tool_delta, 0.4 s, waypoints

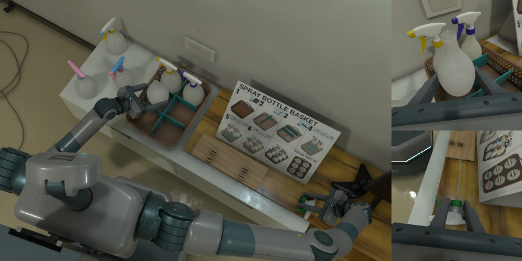R 442 1670 319, -55 76 33, 52 0 86, 37. L -145 1600 750, 72 50 49, 56 0 -83, 89. Base. Camera 1687, 1 94 34, 100 -1 0

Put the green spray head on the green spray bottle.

R500500500500500500463 L500500500500500500490
